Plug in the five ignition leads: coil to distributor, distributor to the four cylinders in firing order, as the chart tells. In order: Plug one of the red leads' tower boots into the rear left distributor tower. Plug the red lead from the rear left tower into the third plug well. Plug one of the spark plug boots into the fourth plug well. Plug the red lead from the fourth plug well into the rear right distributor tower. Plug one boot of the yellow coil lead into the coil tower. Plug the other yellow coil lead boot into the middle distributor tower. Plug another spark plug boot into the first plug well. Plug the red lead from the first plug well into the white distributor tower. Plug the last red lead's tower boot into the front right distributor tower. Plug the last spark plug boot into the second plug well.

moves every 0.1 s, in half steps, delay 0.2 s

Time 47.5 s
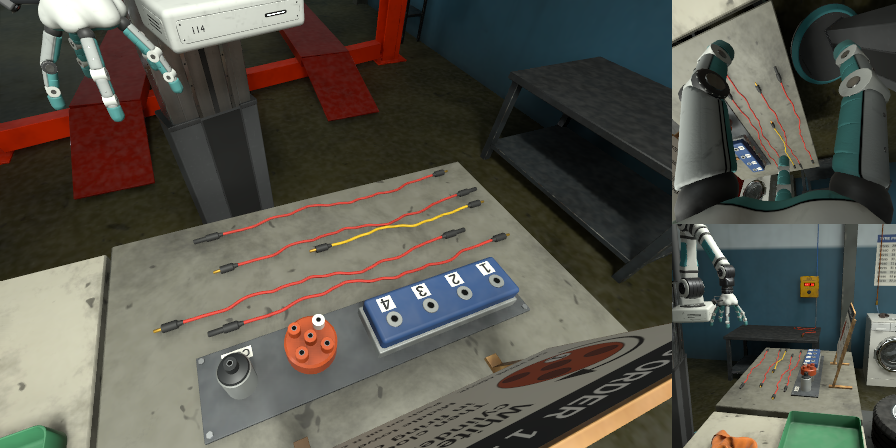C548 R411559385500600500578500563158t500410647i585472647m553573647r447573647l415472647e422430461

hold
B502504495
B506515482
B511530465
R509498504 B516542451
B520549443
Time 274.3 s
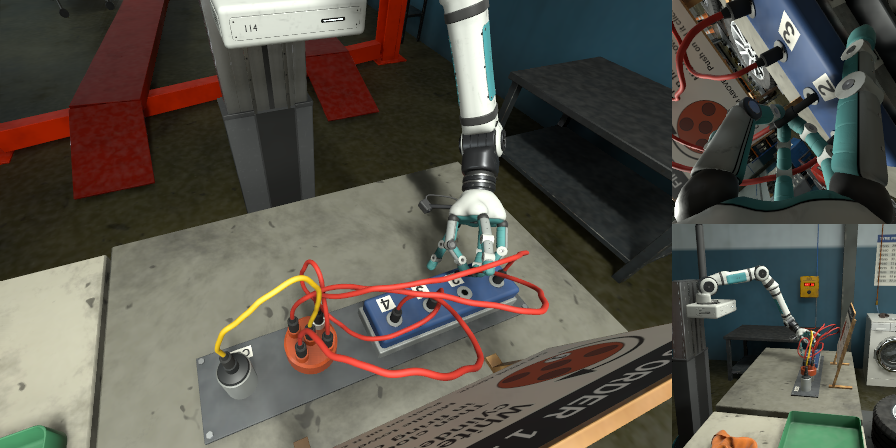C548 R565621339488555417598521499010t500488644i598469642m508510645r493511644l410471645e528500422

hold
hold
R501500490497502499500
R504504481496502498500
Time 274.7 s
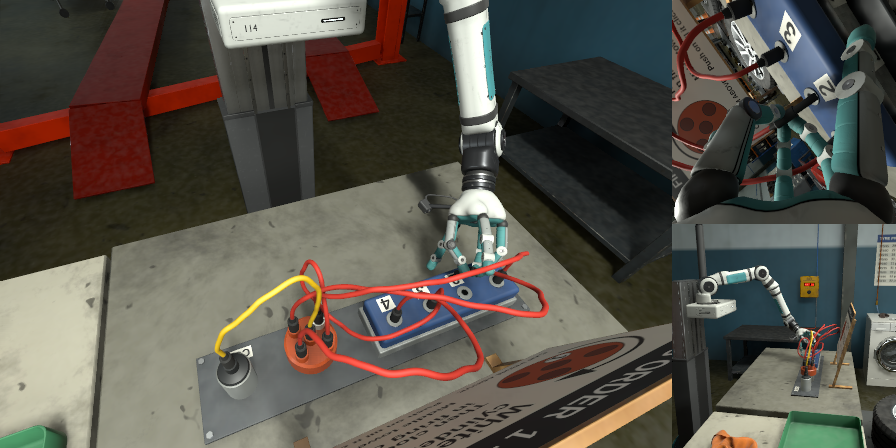C548 R565621339488555417598521500010t500488644i598469642m508510645r493511644l410471645e528500422

R505506478495500496500
R503504479497500495500
R503504479497502495500
R505504478495502496500r511484488l501501500
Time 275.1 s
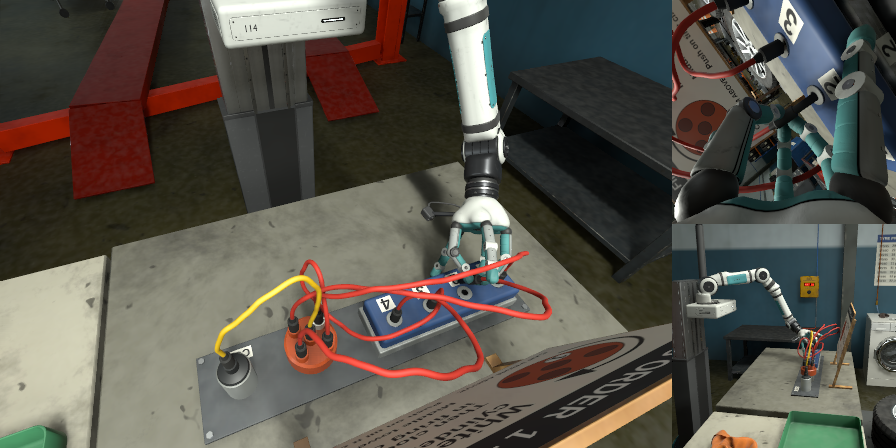C548 R566623335488553416598519498010t500488645i598468641m508511645r493511644l410471645e528503420

R504504483t500522484r510484488
hold
hold
hold
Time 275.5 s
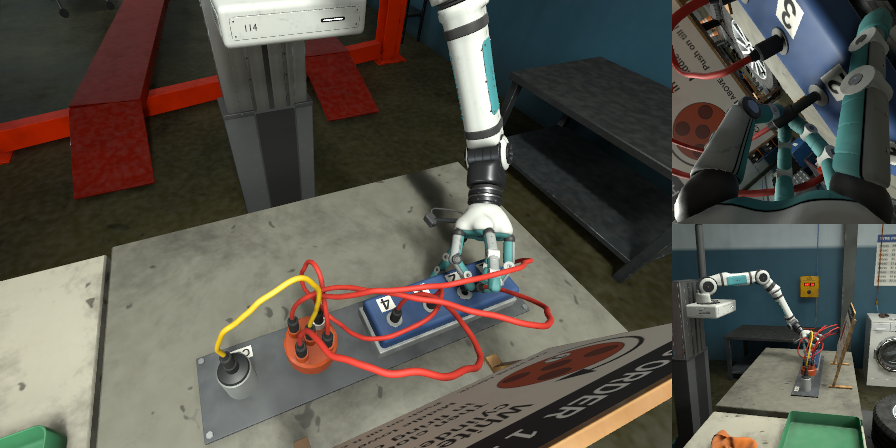C548 R567624332487553416598518496012t500486645i605463635m507512645r493512645l411471645e528507419

R504500491496498498500
R506504487497496499500
R506508484
R505510482
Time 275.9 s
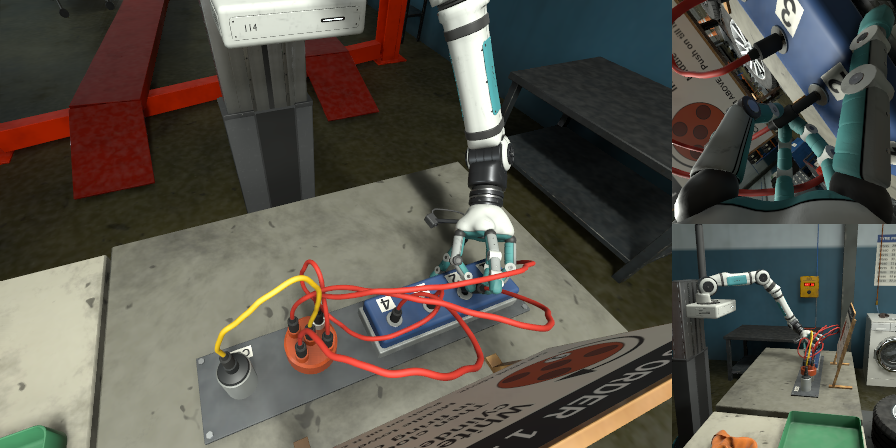C548 R568624332487554417598519497013t500486645i606462634m507512646r493513645l411471645e528507419

R503510486
R500508493
hold
hold
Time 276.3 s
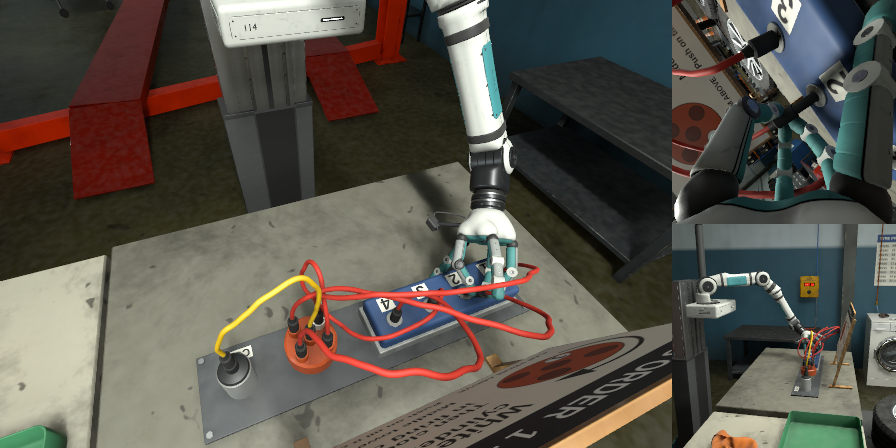C548 R568625331487555418598520498013t500485645i608460632m507512646r492513645l411471645e527509418

hold
R496502498494496499500t500520487m490484489r508486490
R493498507497496499500t500517489m492486491r507488492
R490496511497498495500t500515491m493488492r506490493
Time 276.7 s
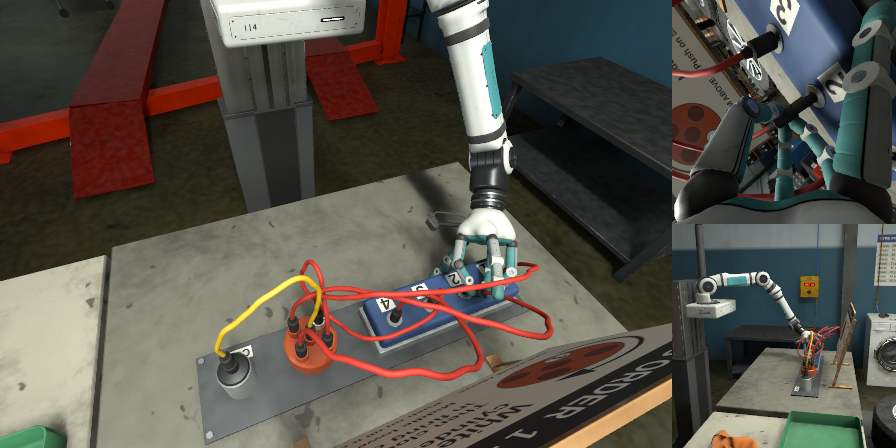C548 R568626331487556418598520498013t500485645i607460633m507513646r492513645l411471645e528509418

R491496515497498492500t500513492m495488493r506491494
R492496517501500490500t500512493m496489494r506492495
R492496517501500490500
R491500513501500494500t500511494m497489495r506493496
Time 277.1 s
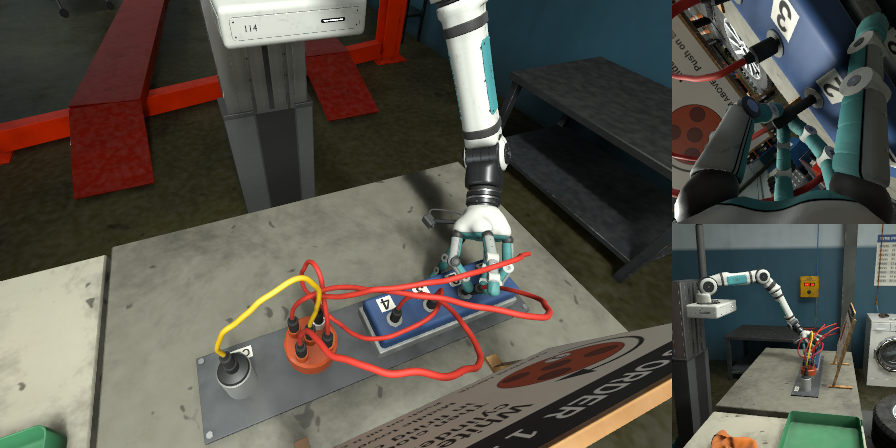C548 R567625333490557418598518500015t500485646i602466638m506514646r490513645l411471645e527505419

Rm497490495
Rm498490495r505493496
Rt500511494r505494496
hold
